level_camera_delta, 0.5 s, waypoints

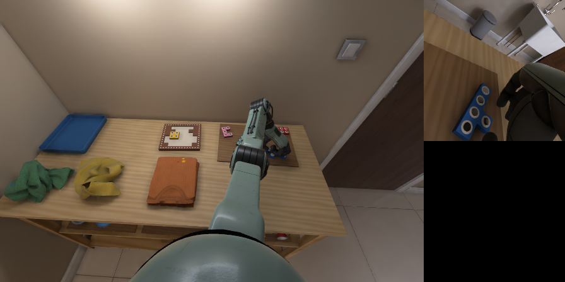R 309 727 562, -8 99 -12, 85 0 -53, 29, tips 21 23 129, 22 89 131, 8 52 89, -13 48 79. Base. Camera 765, 0 75 66, 100 0 0

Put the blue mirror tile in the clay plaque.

R501524498500499500494t501504499i501494500m500500499r500501499 B500500501
